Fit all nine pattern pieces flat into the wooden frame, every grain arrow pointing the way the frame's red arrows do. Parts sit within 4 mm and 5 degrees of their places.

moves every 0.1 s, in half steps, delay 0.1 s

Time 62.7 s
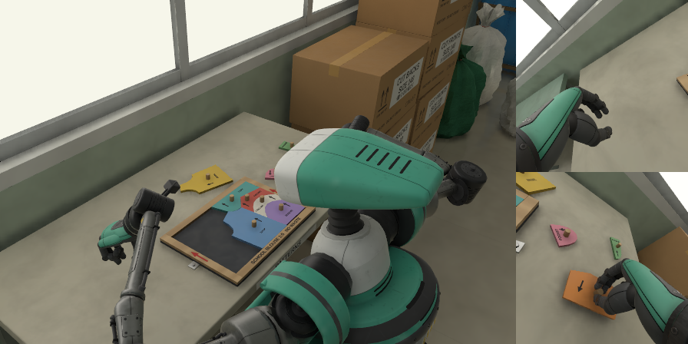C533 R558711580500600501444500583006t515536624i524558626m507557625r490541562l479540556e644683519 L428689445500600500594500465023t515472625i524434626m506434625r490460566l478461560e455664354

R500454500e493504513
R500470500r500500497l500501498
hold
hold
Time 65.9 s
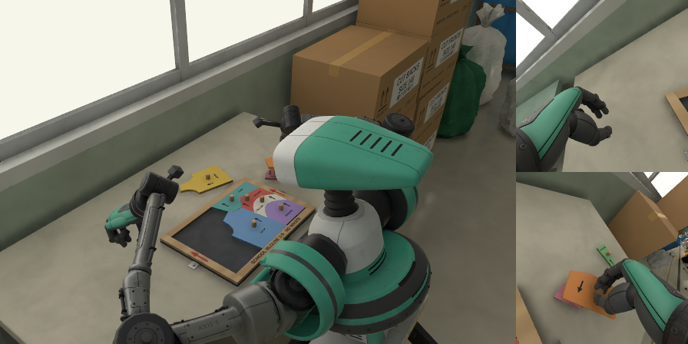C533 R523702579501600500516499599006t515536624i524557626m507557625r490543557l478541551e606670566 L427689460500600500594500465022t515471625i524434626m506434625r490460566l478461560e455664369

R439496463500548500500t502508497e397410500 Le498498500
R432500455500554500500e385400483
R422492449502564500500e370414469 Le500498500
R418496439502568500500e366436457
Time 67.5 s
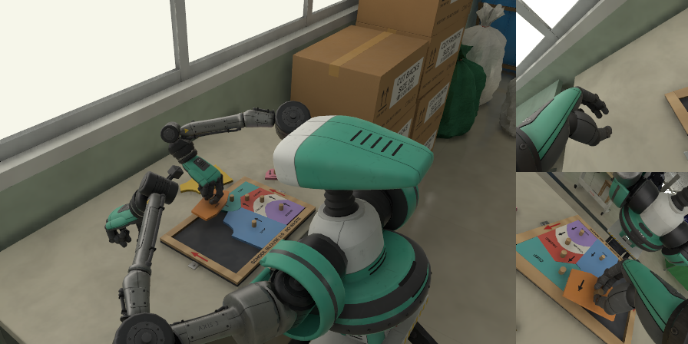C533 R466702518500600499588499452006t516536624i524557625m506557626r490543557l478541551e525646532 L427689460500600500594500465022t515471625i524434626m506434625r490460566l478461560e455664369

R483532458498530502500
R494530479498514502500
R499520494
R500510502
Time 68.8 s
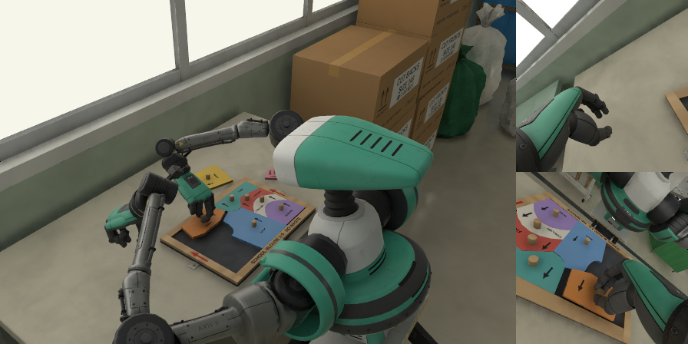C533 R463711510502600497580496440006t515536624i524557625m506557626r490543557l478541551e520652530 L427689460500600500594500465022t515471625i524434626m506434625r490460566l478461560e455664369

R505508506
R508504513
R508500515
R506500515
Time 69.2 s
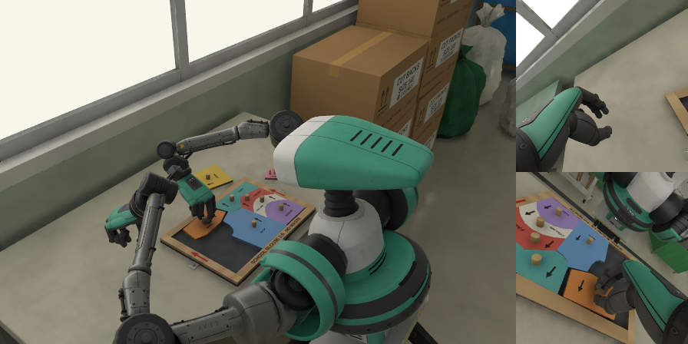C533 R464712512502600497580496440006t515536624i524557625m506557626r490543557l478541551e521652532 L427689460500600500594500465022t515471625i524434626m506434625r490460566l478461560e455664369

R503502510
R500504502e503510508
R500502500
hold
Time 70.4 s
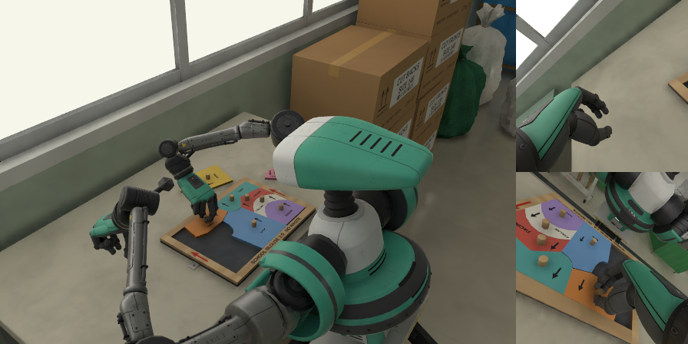C533 R464713514502600497580497440010t515534625i524559625m506559626r490543557l478541551e522653533 L422689451500600500585500447022t515471625i524434626m506434625r490460566l478461560e460668361

R504464504500496500500t500494500i500506500m500507500r500499502l500499501 L493500489500510502500
R507456507500490500500r500500504l501498505
R516466518500474500500m500504499r500499505l500499504
R526482531500458500500r500499503l500499503 L500498500
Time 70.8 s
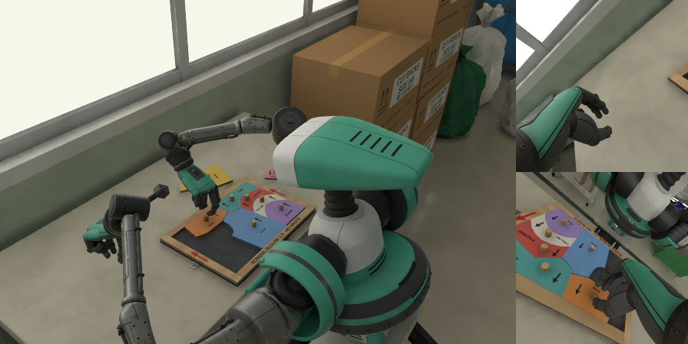C533 R466705516502600497585497448022t515529625i524565625m506566626r490542560l478540555e523650533 L420689449499600500581500441022t515471625i524434626m506434625r490460566l478461560e463670357

R533492541500448500500r500500502l500500502e515478506
R537496544500440500500r500498504e516466502
R539496546500438498500l501500502e527462505
R541498546502438498500r500499503
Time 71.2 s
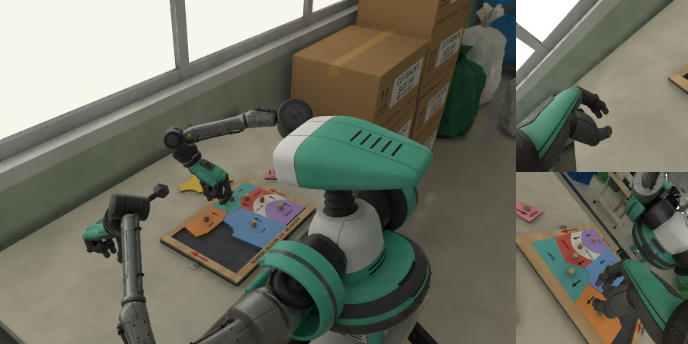C533 R473704525502600498599497489022t515528625i524565625m506566625r490540565l478540557e527643535 L420689449500600500581500441022t515471625i524434626m506434625r490460566l478461560e463669357

R540496548502436500500l500500502
R540498548500436500500l500500502
R539498546500438498500
R539498546500438498500
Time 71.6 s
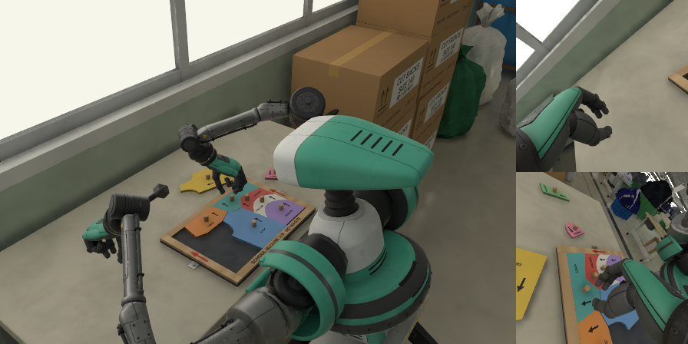C533 R481703535502600499595498530022t515528625i524565625m506566625r490540566l478539559e534639539 L420689449500600500581500441022t515471625i524434626m506434625r490460566l478461560e463669357

R539498546500438500500e560472527
R539498546500438500500
R539496544500436500500
R539496544500436500500
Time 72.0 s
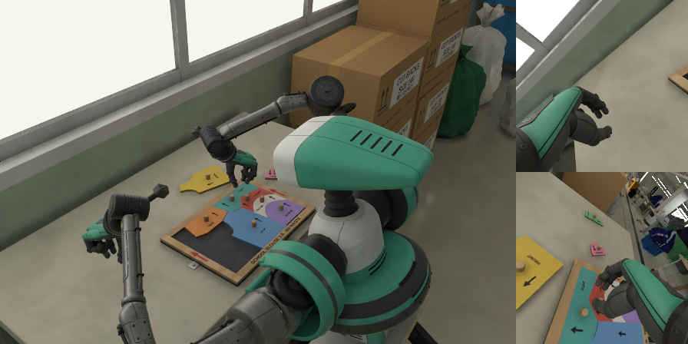C533 R490703546501600501566499575022t515528625i524565625m506566625r490540566l478539559e551633548 L420689449500600500581500441022t515471625i524434626m506434625r490460566l478461560e463669357

R539498546500438500500
R539500546500438498500e591514542
R539500544500438498500e598534547
R539498544498438500500e604556548
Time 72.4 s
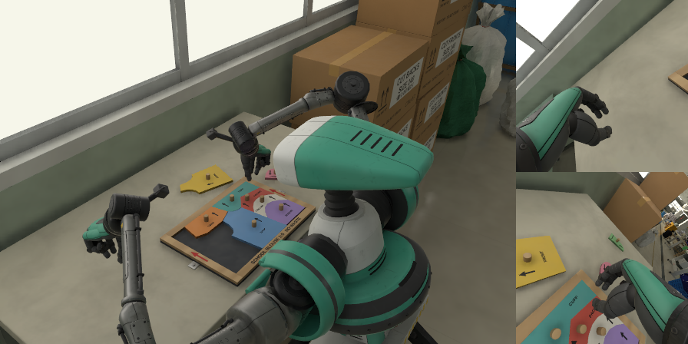C533 R497702556501600501530499595022t515528625i524565625m506566625r490540566l478539559e565634555 L420689449500600500581500441022t515471625i524434626m506434625r490460566l478461560e463669357

R537498544498436500500e612572544
R537500544500436500500e611586534
R539500544500438500500e611592519
R537498544500438500500e609588504
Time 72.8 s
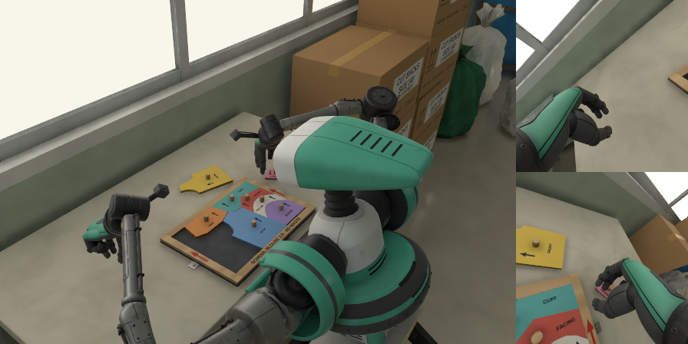C533 R505702566500600501483499599022t515528625i524565625m506566625r490540566l478539559e589649565 L420689449500600500581500441022t515471625i524434626m506434625r490460566l478461560e463670357

R538498546500436500500e604586490
R538498546500438500500
R537500542500444502500
R530500537500450502500
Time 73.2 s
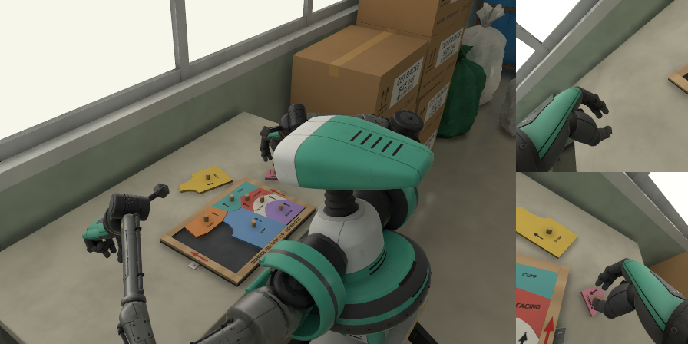C533 R514702577500600501437499578022t515528625i524565625m506566625r490540566l478539559e615670562 L420689449499600500581500441022t515471625i524434626m506434625r490460566l478461560e463669357

R519500524500466500500
R510500513500482500500
hold
R502498500
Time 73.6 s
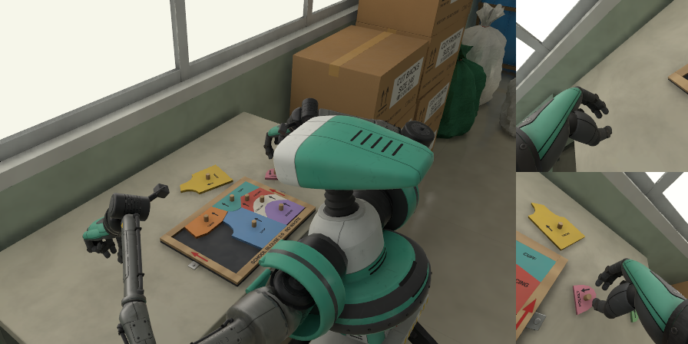C533 R517702581499600501425499566022t515528625i524565625m506566625r490540566l478539559e619674559 L420689449499600500581500441022t515471625i524434626m506434625r490460566l478461560e463669357

hold
hold
R500514500
R500528498
R500538498
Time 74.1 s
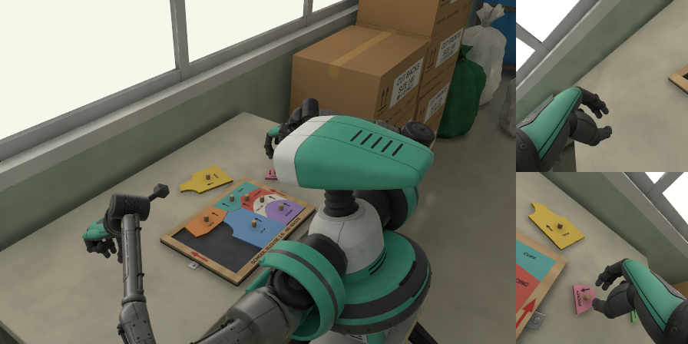C533 R517704581499600501425499566022t515528625i524565625m506566625r490540566l478539559e620675559 L420689449499600500581500441022t515471625i524434626m506434625r490460566l478461560e463669357

R500540498t500504500i500497500m501498500
R502538498t500506500i500495500m501496500
R502530500t500506500i500495500m500496500
R500520500t500506500i500494500m500495500
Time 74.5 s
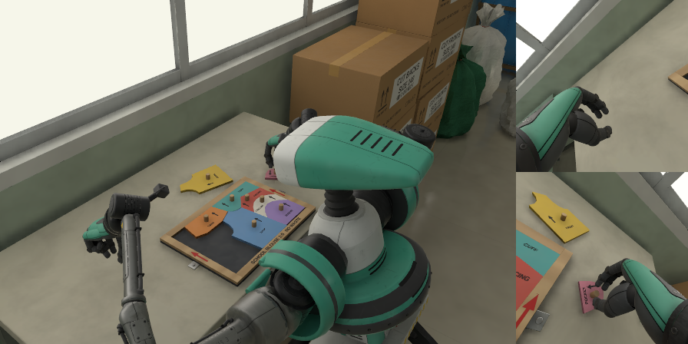C533 R517711581500600501425499566017t515531625i524563625m507564625r490540566l478539559e621676558 L420689449499600500581500441022t515471625i524434626m506434625r490460566l478461560e463669357

R500510500t500505500i500495500m500495500
Rt500505500i499494500m500495500
Rt500500499i499499499m500495500
Rt501505498i499497499m500499499
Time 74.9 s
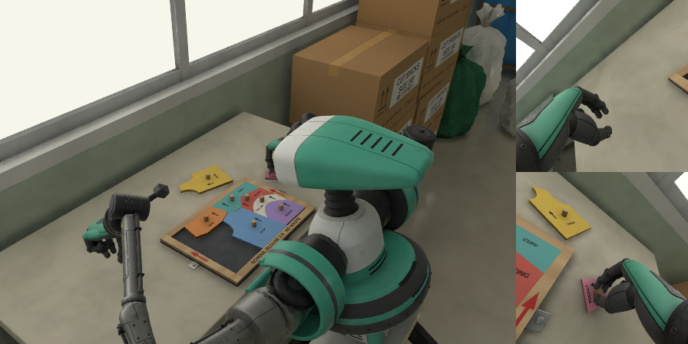C533 R517714581499600501425499566007t514536625i524557626m506559626r490540566l478539559e621676558 L420689449499600500581500441022t515471625i524434626m506434625r490460566l478461560e463669357

Rt501510496i499496498m500498498r500500498l501500498
Rt501509498i500497499m500500499r500500497
R500492500t501507498m500499499l501500497
R500482498m500498499r500500497
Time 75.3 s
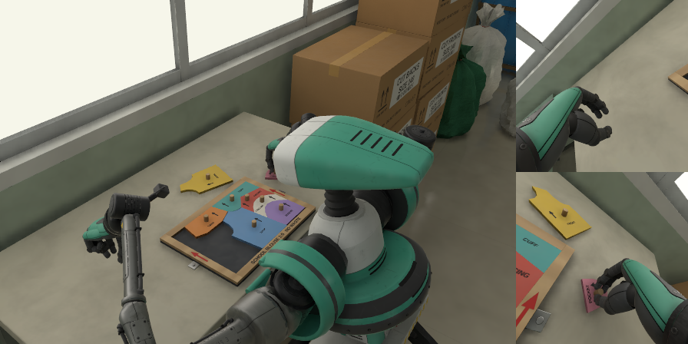C533 R517714581500600501425499566006t515537624i524558626m507559625r490540564l479539558e621676558 L420689449499600500581500441022t515471625i524434626m506434625r490460566l478461560e463669357

R497462494500504498500i499496499r500500497l500500498
R492446487500510498500
R482450468500526500500m499497499r500501498l500501498
R472466447500540500500r500501498l500501498
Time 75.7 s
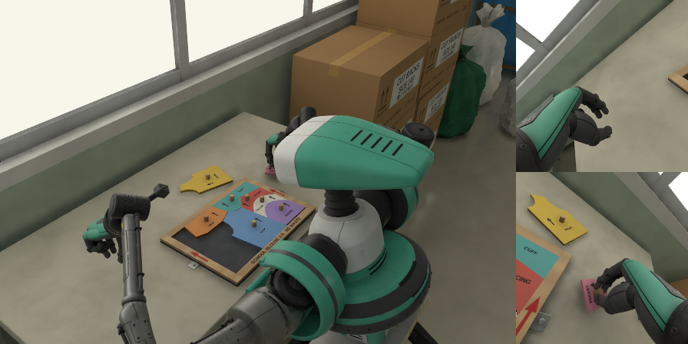C533 R516705579500600501429499571006t515537624i524558626m507559625r490540561l479540555e617672561 L420689449499600500581500441022t515471625i524434626m506434625r490460566l478461560e463669357

R464482434500552498500t501507498i499495498e425434529
R459494424500560498500m500497499r500501498l500501498e399416528
R457498422502564498500t501508498e377410518
R457500422500564498500r500501498
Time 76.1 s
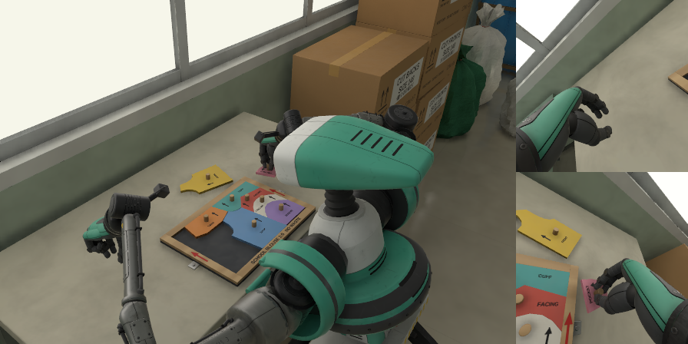C533 R508702563501600501462499593006t514537624i524557625m506559625r490541558l478541553e596656566 L420689449499600500581500441022t515471625i524434626m506434625r490460566l478461560e463669357

R457498422500564500500m500497499l500500499
R457498420500562500500e364432471
R457498420500562500500e371424448
R457496420500562500500e380432433
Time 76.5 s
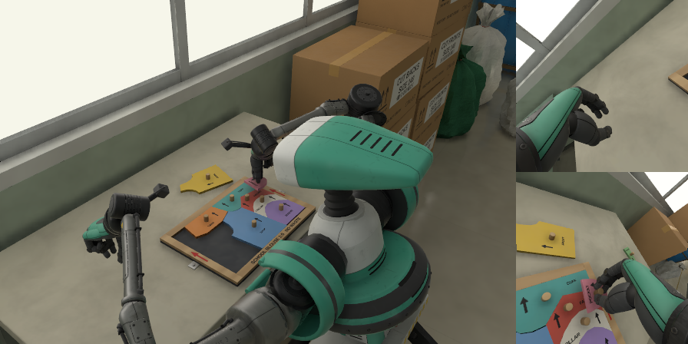C533 R500702548501600500503500600006t514537624i525557625m506559625r490542557l478541552e574645563 L420689449499600500581500441022t515471625i524434626m506434625r490460566l478461560e463669358

R455496421500562500500e389444424
R455498423500564500500e399464425
R457498422500562502500e410474422
R457500420500562502500e419490427
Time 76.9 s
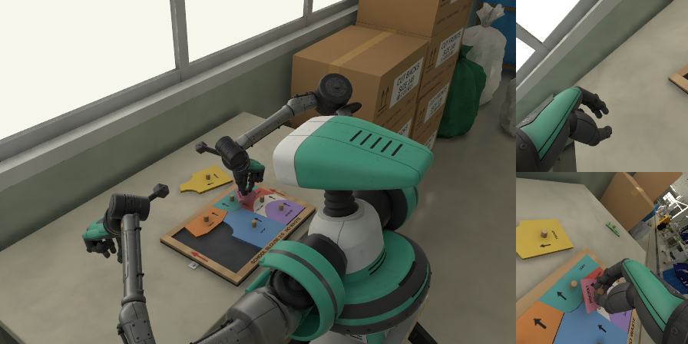C533 R490702528502600500553499585006t514537624i525557625m506559625r490542557l478541552e545631542 L420689449499600500581500441022t515471625i524434626m506434625r490460566l478461560e463669358

R455498421500562502500e426506434
R457500420498562500500e431520442
R459504424498558500500
R462510432498554502500e448536464
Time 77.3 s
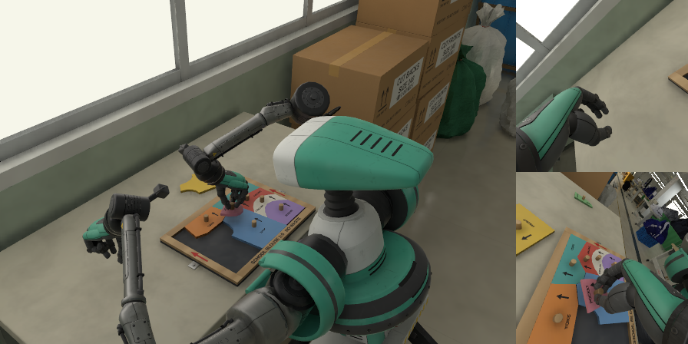C533 R480702510502600499586499551006t514537624i525557625m506559625r490542557l478541552e529634528 L420689449499600500581500441022t515471625i524434626m506434625r490460566l478461560e463669358

R472524449498540502500e460544486
R482532468498524502500e470548503
R492528487500512502500e485536512
R500518498e493522511
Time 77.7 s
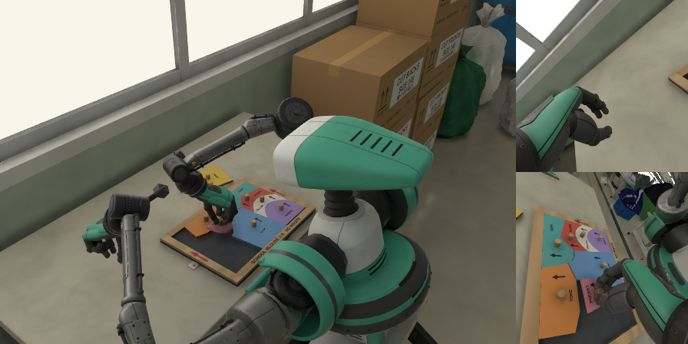C533 R475707500501600499596499527006t514537624i525557625m506559625r490542557l478541552e523643527 L420689449499600500581500441022t515471625i524434626m506434625r490460566l478461560e463669357

R500506500498500500500
hold
hold
hold
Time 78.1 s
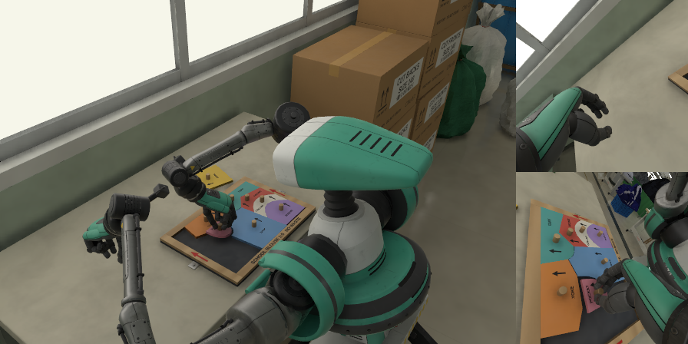C533 R475709500501600498596499527006t514537624i525557625m506559625r490542557l478541552e522645528 L420689449499600500581500441022t515471625i524434626m506434625r490460566l478461560e463670358

R500502502498506496500i498495499m500496498r499501499e494514505
R496502502493510493500e489530509
R496506500
R500510500498502498500
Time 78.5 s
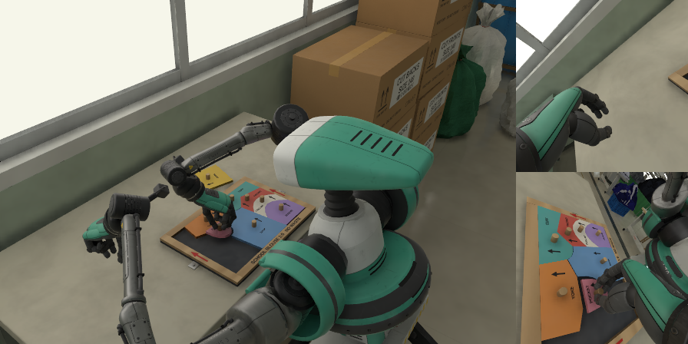C533 R475709500504600496597497523006t514537624i524557626m506559625r490543556l478541552e521648529 L420689449499600500581501441022t515471625i524434626m506434625r490460566l478461560e463669357

R502510500
R502510500
R503508506
R505504511e504488500
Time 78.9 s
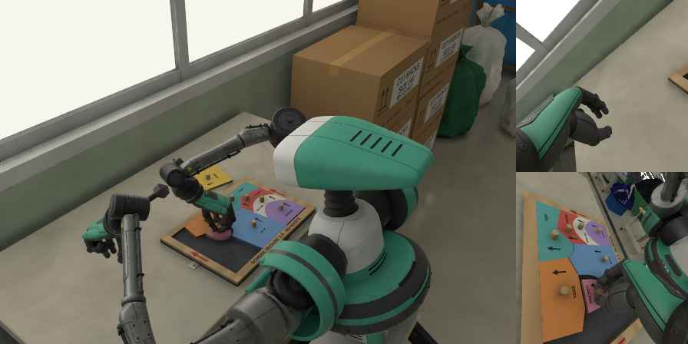C533 R475711500505600495597496522006t514537624i524557626m506558625r490543556l478541552e521650529 L420689449499600500581500441022t515471625i524434626m506434625r490460566l478461560e463669357

R505502511e504490502
R505500509e505496506
R505504507
R502502504
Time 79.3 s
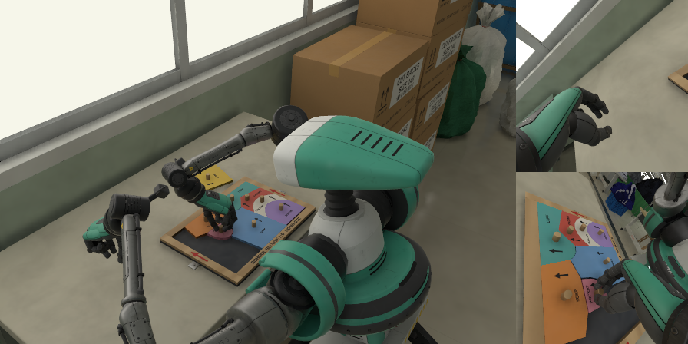C533 R476712502505600495597496522006t514537624i524557626m506559625r490543556l478541552e522648530 L420689449499600500581500441022t515471625i524434626m506434625r490460566l478461560e463669357

hold
hold
Rt501506498i499496498m500497499 L495500493500498500500
Rt500502500i500499500m500499500 L488500481500494498500
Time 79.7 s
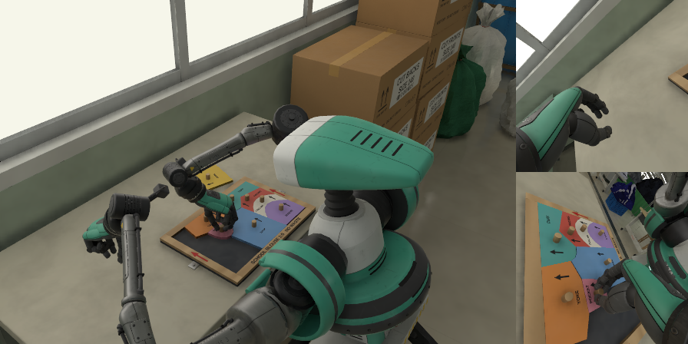C533 R476713502505600495597497522006t514537624i524557626m506558625r490543556l478541552e522648531 L420689449499600500581500441022t515471625i524434626m506434625r490460566l478461560e463669357

R502500500t500499500i500501500m500501500 L469500457500484498500
R502498500t500499500i500501500m500501500 L452500437500476500500
R502490500t500498500i500502500m500502500 L445500426500472500500
R502478500t500498500i500503500m500503500 L447500428500472500500
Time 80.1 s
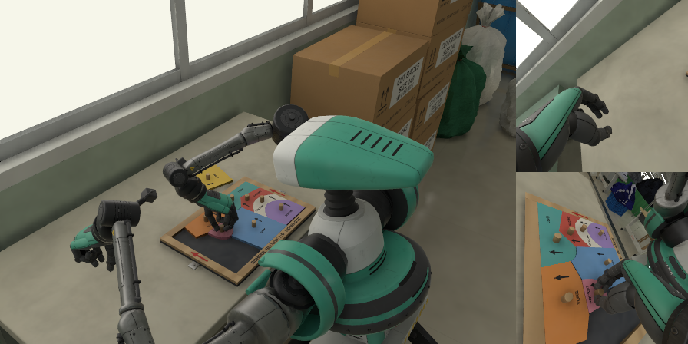C533 R476712502505600495597496522009t514535625i524558626m506560625r490543556l478541552e523648531 L412689438500600500588500453022t515471625i524434626m506434625r490460566l478461560e467671353

R501462506500496500500t501494500i500507500m500506500r500499501l500499501 L464498448500480500500
R498454516502488500500t501494500m500506500r500498504l501499504e508466485 L481498474498490500500
R492466535502470500500m500503500r500499504l500499503e509458477 L493500491
R488482554500452500500r501498504l501498503e513470490
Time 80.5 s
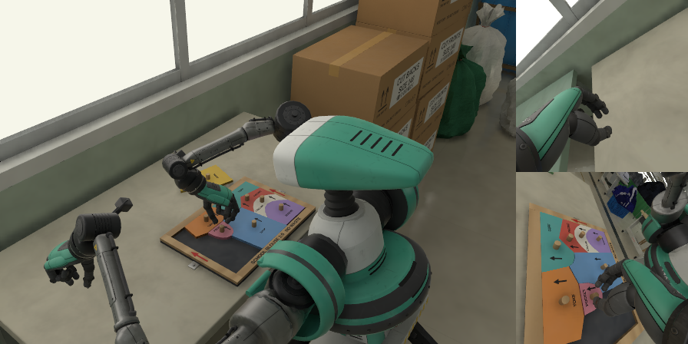C533 R476706504505600496596497526019t514530625i524564626m506565625r490542558l478540553e524644530 L406689429501600500593499464022t515471625i524434626m506434625r490460566l478461560e469672352

R486494568500440500500r500499505l501498503e517484510
R485496576502434502500r500499505l501499503e523486522
R485496578502432502500r500501503e529484527
R485496578502432502500r500500502l500500501e534484532
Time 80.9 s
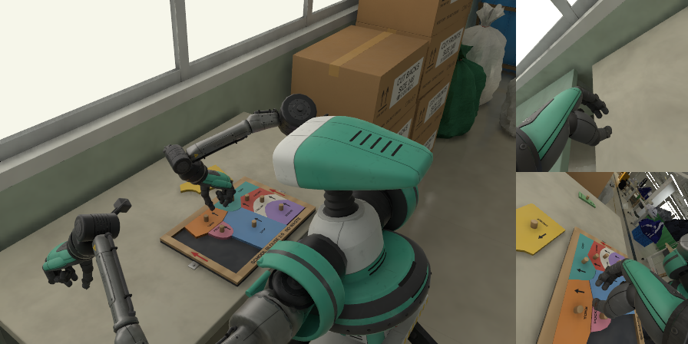C533 R473703518505600498577497563022t515528625i524565626m506566625r490540564l479538557e527639531 L405689428501600500593499464022t515471625i524434626m506434625r490460566l478461560e468672352

R483498576500432502500r500500501l500500501e541486538
R483496576500434504500l500500501
R485500578500434504500 L502500500
R485498578500432502500
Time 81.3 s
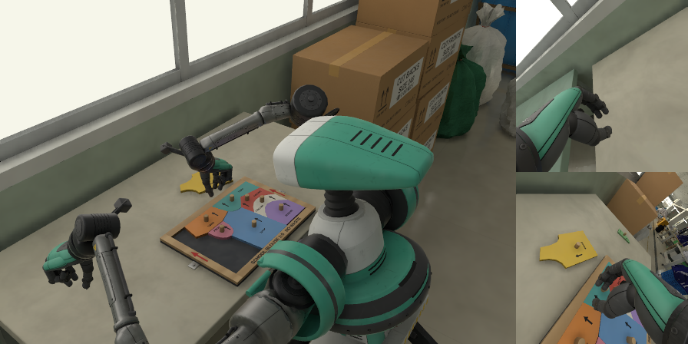C533 R469703535504600500537498593022t515528625i524566626m506566625r490540566l478538559e536636539 L405689428501600500593499464022t515471625i524434626m506434625r490460566l478461560e468672352

R485498576498432502500
R485498576498432502500
R485498576498432504500
R485498576498432504500e566518545
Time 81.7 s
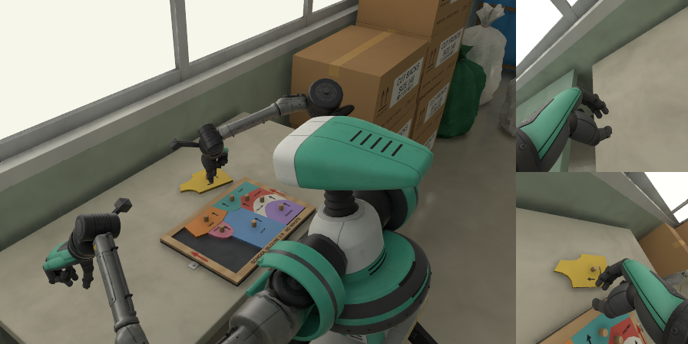C533 R465702552502600501487499599022t515528625i524566626m506566625r490540566l478538559e548637550 L406689428501600500593499464022t515471625i524434626m506434625r490460566l478461560e469672352

R486500572496436502500
R487500564498444502500
R489500544498462504500
R495500523498480502500
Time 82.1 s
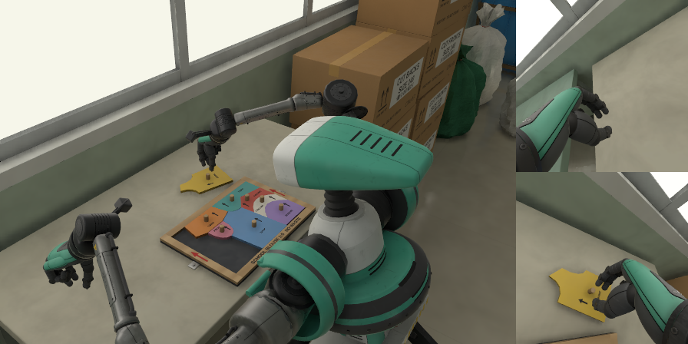C533 R461702567501600500444500583022t515528625i524566626m506566625r490540566l478538559e560642558 L406689428501600500593499464022t515471625i524434626m506434625r490460566l478461560e469672352

R499498508500492502500
R498498502
R500500500
hold
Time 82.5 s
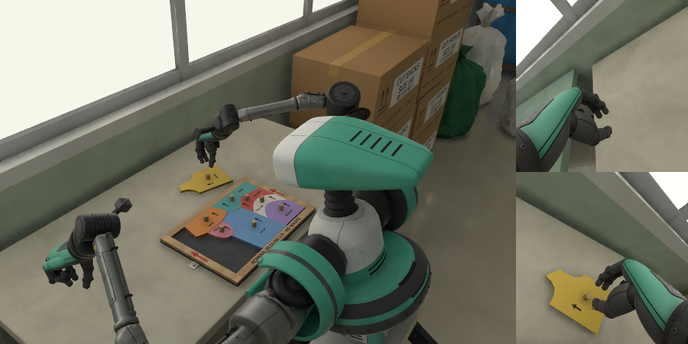C533 R460702571500600500436500577022t515528625i524566626m506566625r490540566l478538559e562644560 L406689428501600500593499464022t515471625i524434626m506434625r490460566l478461560e468672352

R500502500
R500512500
R500526500
R500538500
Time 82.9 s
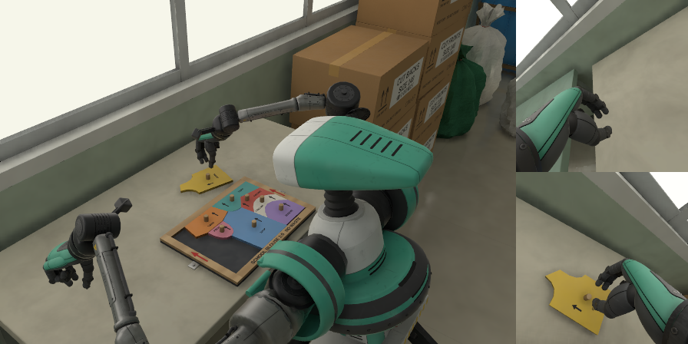C533 R460703571500600500436500577022t515528625i524566626m506566625r490540566l478538559e562644560 L406689428501600500593499464022t515471625i524434626m506434625r490460566l478461560e468672352

R500542500t500504499i500495499m500498500
R500540498t500507499i500493499m500496500
R502530500500498500500t500506500m500496501
R502518500i500495500m500495500
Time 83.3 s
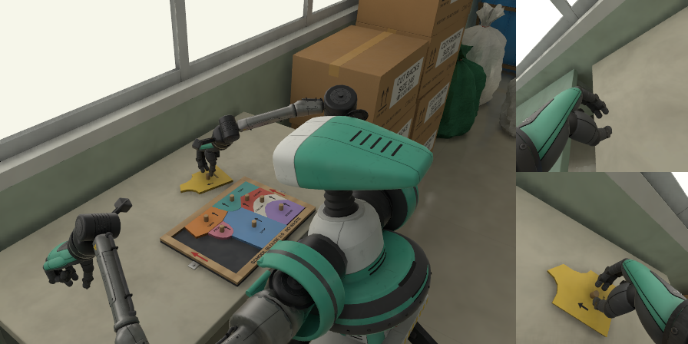C533 R460713571500600500436500577014t515533624i524560625m506563625r490540566l478538559e561648561 L406689428501600500593499464022t515471625i524434626m506434625r490460566l478461560e468672352

R500510500t500498500i500496500m500495500
Ri500496501m500494500
Ri500501500m500495500
Rm500495500
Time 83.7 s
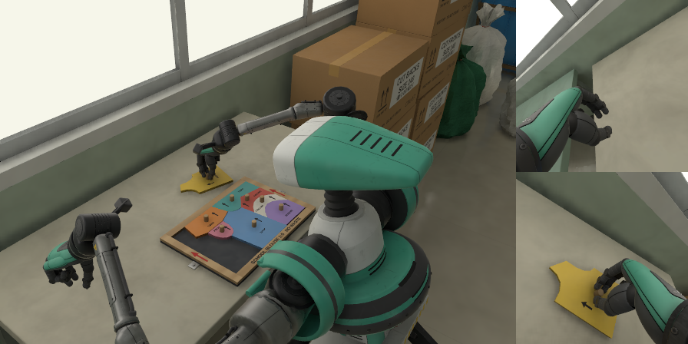C533 R460715571500600500436500577010t515532624i524556626m506557626r490540566l478538559e560648561 L406689428501600500593499464022t515471625i524434626m506434625r490460566l478461560e468672352

Rt501501500i499498499m500499499
Rt501506499i499494499m500498498r500500499l501501500
Rt501505499i499495499m500499499r500500497l501501498
R500494500t500504499
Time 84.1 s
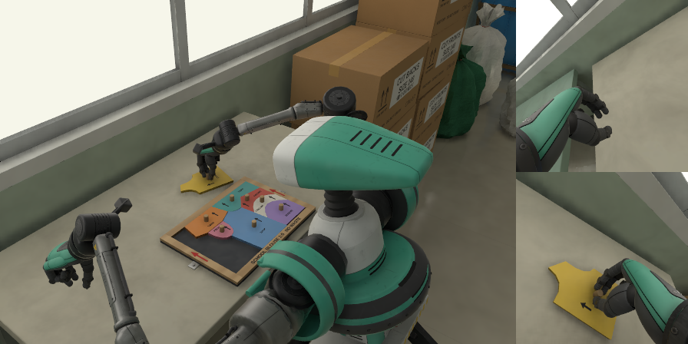C533 R460715571500600500436500577008t515532624i524556625m506555625r490540566l479539559e560648561 L406689428501600500593499464022t515471625i524434626m506434625r490460566l478461560e468672352

R502488500t500504499r500500497l500500497
R502470498t500505499i500496499m500498499r500500497l500500498e501484494
R501450494500502500500l500501498
R505442477500510500500t500506498i499496499r500501498l500501498
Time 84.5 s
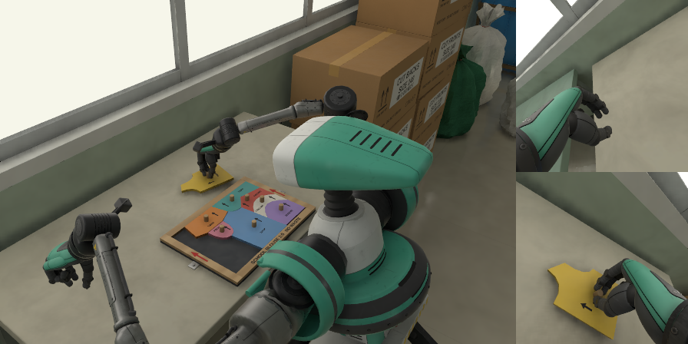C533 R460712570500600500436500577007t515532624i524555625m506555625r490540562l479539556e561647561 L406689428501600500593499464022t515471625i524434626m506434625r490460566l478461560e468672352

R512452450500520500500t501507498i499495499m500497499r500501498
R517468424500530502500t501508498r500501498l500501498
R523486403502540502500r500501498l500501498
R528496390502544502500i498495498r500501498e459462460
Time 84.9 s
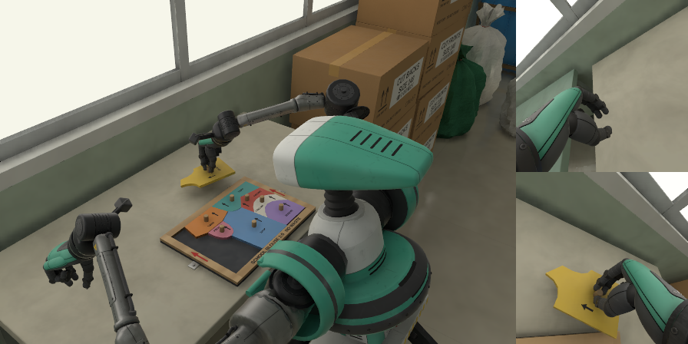C533 R463702561499600500447499585006t515533624i524554626m506554625r490541559l478541554e560640558 L406689428501600500593499464022t515471625i524434626m506434625r490460566l478461560e468672352

R527498386502546502500e450462453
R527498386502546502500e444468448
R527500384502546500500r499501499l500500499e439476443
R529500384500548500500e437482439
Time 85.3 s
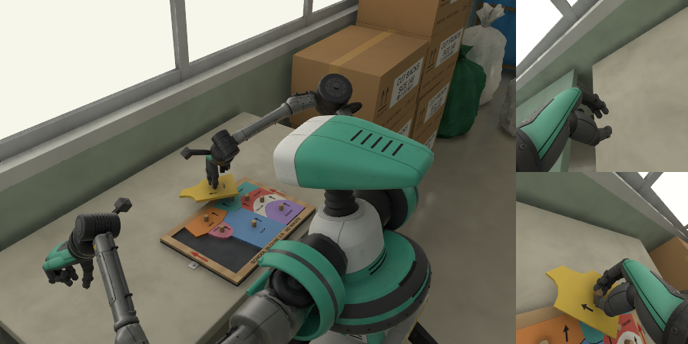C533 R469701537497600503478497598006t514533624i524554626m506554625r490542558l478541552e551633548 L406689428501600500593499464022t515471625i524434626m506434625r490460566l478461560e469672352

R527498386500548500500e438486435
R527498384502546502500e439490428
R527500384502546500500e441498428
R525500386502546500500e443504428
